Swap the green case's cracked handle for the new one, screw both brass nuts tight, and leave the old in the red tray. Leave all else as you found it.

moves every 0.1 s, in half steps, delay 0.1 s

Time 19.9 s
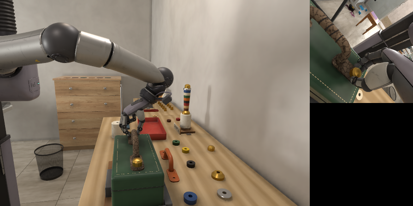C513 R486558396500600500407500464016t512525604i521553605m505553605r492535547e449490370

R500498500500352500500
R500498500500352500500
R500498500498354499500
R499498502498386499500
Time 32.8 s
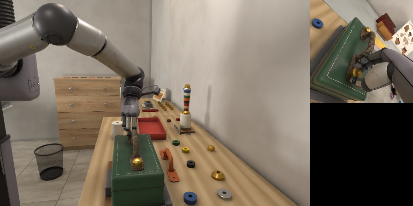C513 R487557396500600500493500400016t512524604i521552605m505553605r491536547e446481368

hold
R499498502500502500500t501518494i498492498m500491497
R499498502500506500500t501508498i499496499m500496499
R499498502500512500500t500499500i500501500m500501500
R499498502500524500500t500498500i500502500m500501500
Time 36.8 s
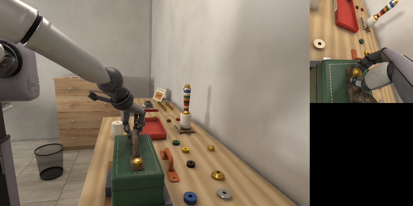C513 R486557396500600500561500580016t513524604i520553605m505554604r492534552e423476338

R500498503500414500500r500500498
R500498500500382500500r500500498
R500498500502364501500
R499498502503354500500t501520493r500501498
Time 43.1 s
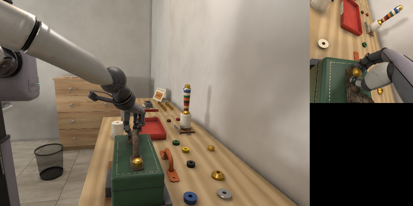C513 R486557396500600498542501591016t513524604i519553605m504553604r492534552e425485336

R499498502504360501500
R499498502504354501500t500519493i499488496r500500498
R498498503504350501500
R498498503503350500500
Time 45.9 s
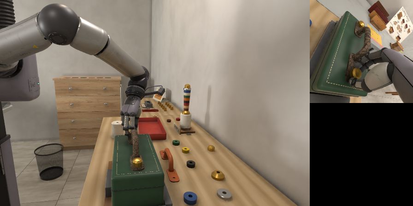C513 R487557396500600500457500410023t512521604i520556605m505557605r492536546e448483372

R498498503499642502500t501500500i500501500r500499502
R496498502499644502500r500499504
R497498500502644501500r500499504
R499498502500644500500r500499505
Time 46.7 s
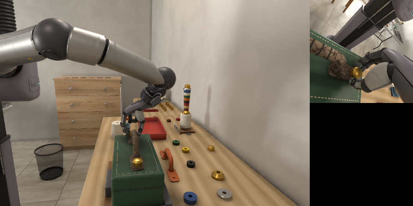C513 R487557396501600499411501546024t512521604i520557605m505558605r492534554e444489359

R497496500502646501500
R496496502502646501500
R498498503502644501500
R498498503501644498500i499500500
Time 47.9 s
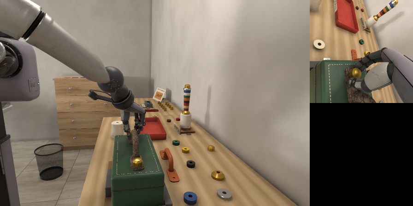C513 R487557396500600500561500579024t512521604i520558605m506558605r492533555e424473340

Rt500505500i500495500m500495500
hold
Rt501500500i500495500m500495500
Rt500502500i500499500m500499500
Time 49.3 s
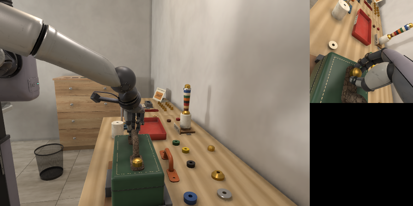C513 R487557396499600498510502599016t513525604i520553605m504553605r492533550e430486340

R499498502504350501500
R499498502503350500500t500519493m501491496r500501499
R498498503502350501500
R498498503500352500500
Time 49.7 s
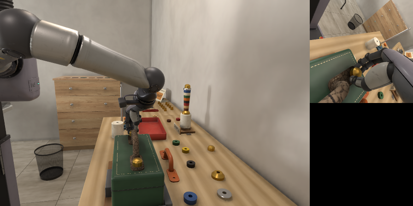C513 R487557396501600500433501574016t513525604i520554605m505554605r492534549e442490354

R498498503500352500500r500501499
R498498503500352500500
R499498502499352502500
R499498502497352500500
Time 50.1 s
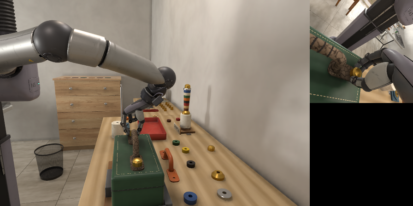C513 R487557396501600501400501501016t512525604i520553605m505554605r492535548e449490368

R499498502498352499500r500501499
R499498502500352500500
R497498500500352500500
R499498502498352499500
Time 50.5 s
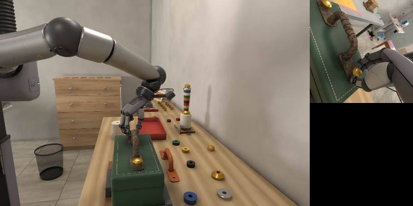C513 R487557396500600501432501427016t511525604i520553605m506554605r492536547e448485371

R498496503498372499500
R498494503499416502500t504520493
R498490503
R499488502500486500500
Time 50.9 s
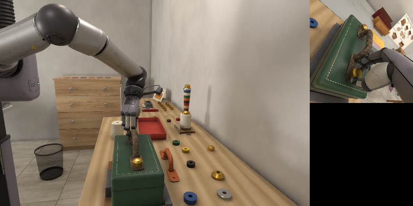C513 R487557396500600500490500400016t511525604i520553605m506554605r492536547e446480368

R499488502
R497490500
hold
hold
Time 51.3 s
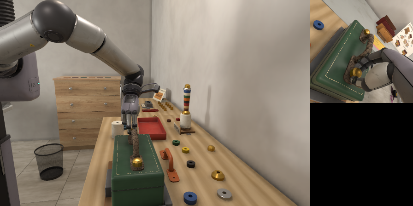C513 R487555396500600500494500400016t512525604i520553605m506554605r492536547e446479367

hold
R482498505
R467498506
R454498507
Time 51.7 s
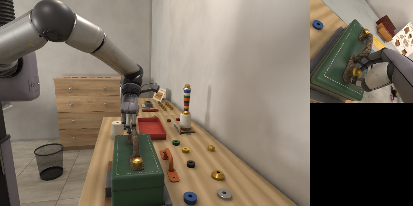C513 R485555397500600500493500400016t512525604i520553605m506554605r492536547e445479367

R448500508
R453510508
R459520506
R475524504
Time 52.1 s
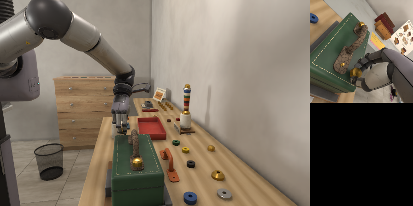C513 R477556398500600500493500400016t512525604i520553605m506554605r492536547e444478365

R486520502
hold
hold
hold
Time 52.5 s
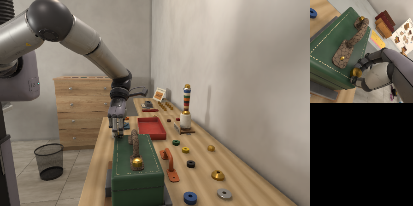C513 R476559398500600500493500400016t512525604i520553605m506554605r492536547e445479365

Rt503515495i498492497m499493497
R499498502t501505499i499497499m500498499
R499496502t500499500i500501500m500501500
R499490502t500498500i500502500m501502500
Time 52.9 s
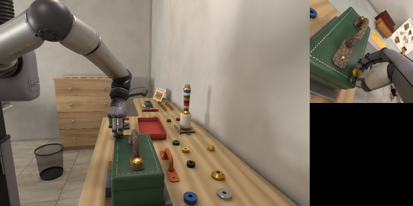C513 R476559398500600500493500400018t512523604i520554605m505555605r492536547e445479365

R499478502t500497500i500503500m500503500
R499462502500506500500t500496500i500504500m500504500
R497440500500532500500t500496500i500505500m500504500r500499504
R500424493500562500500e488466506
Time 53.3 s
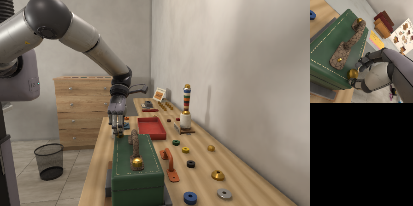C513 R476554398500600500489500401027t512519604i520559605m505559605r492536548e444477364

R511424466499590502500r500499504e485460507
R524434438499608502500r500499504e484466498
R535456412500618500500t501500500r500499504e488490482
R542476395500622500500r500499504
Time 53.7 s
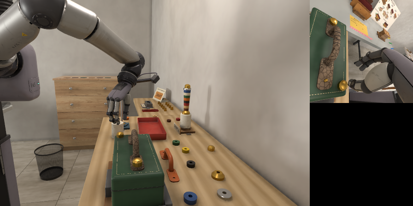C513 R479543390500600500438500421030t512518604i520561605m506560605r492534553e441472364

R546490386500622500500
R546498383500622500500
R546498383500622500500
R544500385500622500500
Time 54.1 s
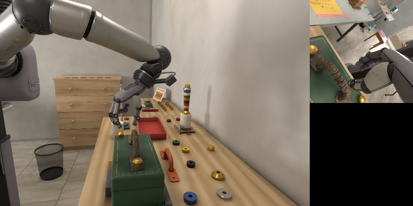C513 R487542371500600501402500479030t513518604i520561605m506560605r492534556e441478359

R540514394497622500500
R536532408497622500500
R524550434498622499500
R513562460498616499500
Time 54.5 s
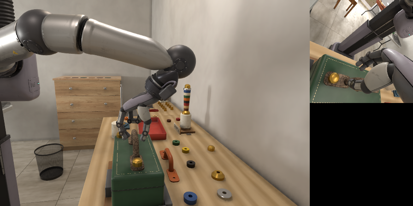C513 R493547355499600500411499546030t513518604i520561605m506560605r492534556e444490357

R504562483498584499500e481540457
R499554494e488534472
R499538502500518500500
R499524502
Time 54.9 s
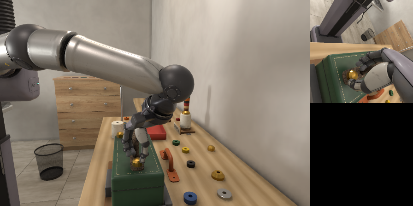C513 R493556353499600500433500575030t513518604i520561605m506560605r492534556e442496352

R499512502
hold
hold
hold
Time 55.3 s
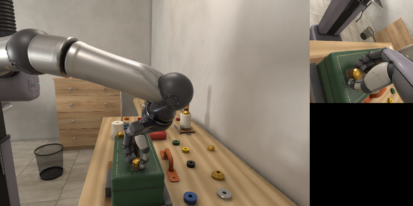C513 R493558353500600500434500575030t513518604i520561605m506560605r492534556e442497352

R500498503t500504500i500496500m500496500
hold
R500498503t500504500i500496500m500496500
Rt500504500i500495500m500496500
Rm500496500
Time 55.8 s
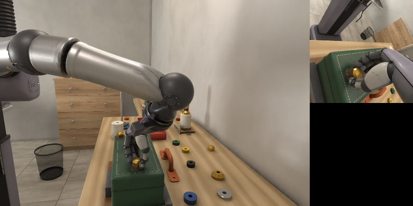C513 R494558353500600500434500575022t513522604i520557605m506556605r492534556e442497352

R498498503500492500500t500499500i500495500m499500500
R499498502501454498500t500503499i500498499m500498499
R499500502500410497500t501512497i499495499m500495498r500500498
R498500503498376499500t501520494i499492497m500491497
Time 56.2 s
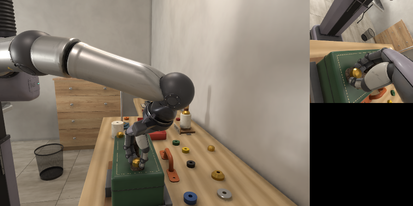C513 R494558353500600500425500566019t513522604i520554605m505555605r492534556e444498356

R498498503498360499500t501520493i498490497m499490496r500500497
R498498503499354502500t501520493i498489496m499490496
R498496503499350502500r500500498
R498496503499350502500t500520493i499490497r500500498
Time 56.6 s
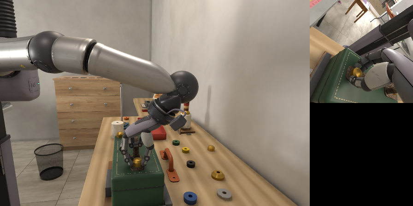C513 R494558353501600500400501496016t514524604i519553605m505553605r492534552e446493360

R498496503500350500500r500500498
R496498502500350500500
R496498502500350500500r500500498
R496498502500352500500
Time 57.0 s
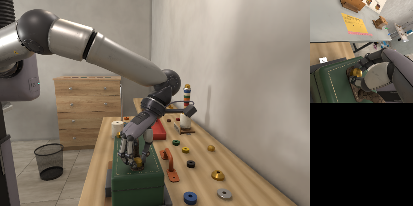C513 R494558353500600500436500423016t514524604i520553605m505553605r492534550e441483355

R496498502500352500500
R496498502500352500500r500501498
R496498502500352500500
R496498502501352498500
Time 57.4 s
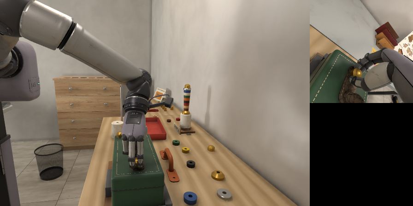C513 R494558353500600500514500401016t514524604i520552605m505553604r492534548e430478343

R496498502501352498500
R496498502501350498500t499521493m500492497r500501499
R495498504500358497500
R497498505500396497500
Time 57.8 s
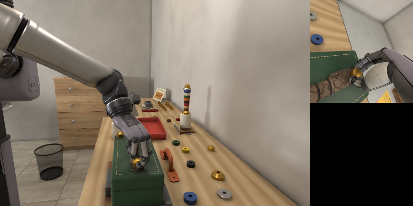C513 R494558353499600500582501443016t514524604i520553605m505553605r492535547e413484329

hold
R499498504500476497500
hold
hold
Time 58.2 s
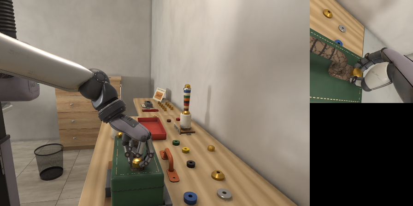C513 R494558353500600499597500475016t513525604i520553605m505554605r492536547e408488325

hold
hold
R499498502502504501500t500510497i499495498m500495498
R499498502502508501500t501500500i500500501m500499500
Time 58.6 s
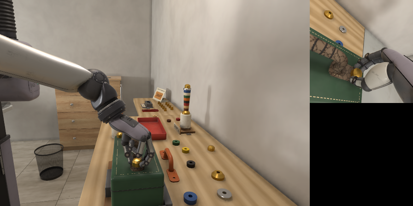C513 R494558353500600500597500475017t513524604i520553605m505554605r492536547e408488325

R499498502500512500500t500499500i500502500m500501500
R499498502500522500500t500498500i500503500m500503500
R499500502500558500500t500498500
R499500502500596500500
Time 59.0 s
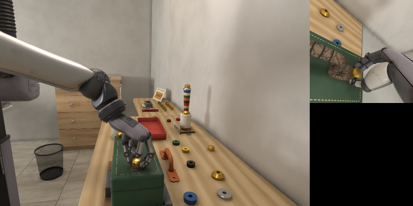C513 R493558353500600500593500462022t513522604i520556605m505557605r492536547e410486327

R500500503500626500500i500501500r500500501
R502498504500638500500r500499502
R501498506498644499500r500499503
R499498504497644500500r500499504
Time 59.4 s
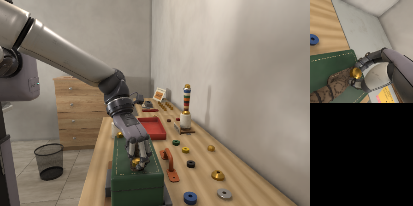C513 R494558352500600501544501410024t512521604i520557605m505558605r492535548e425477339

R498498506497644500500
R498498506500644500500
R498498506500644500500
R497500505500644500500r500500502
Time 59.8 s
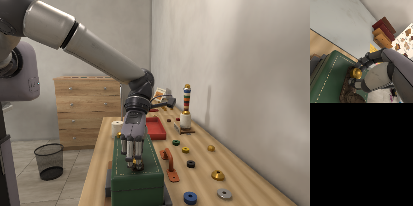C513 R494558352500600500465500406024t512521605i520557605m505558605r492534551e438480352

R497498505500644500500r500499503
R498498503500644500500
R498498503500644500500r500500502
R499498502502642501500
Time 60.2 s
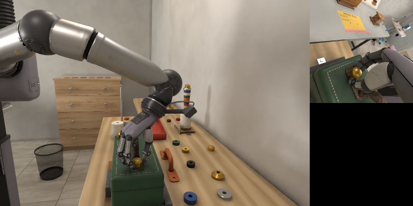C513 R494558353500600500408500461024t512521605i520557605m505558605r492534554e445490360

R499498502502642501500r500500501
R499498502500642500500
R497498500500644500500
R497496500500638500500
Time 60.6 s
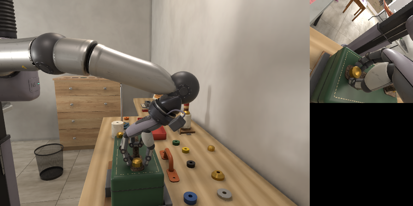C513 R494558353500600500408501539024t512521605i520557605m505558605r492534555e446498359

R497494500502600501500
R497494500502556501500
hold
hold
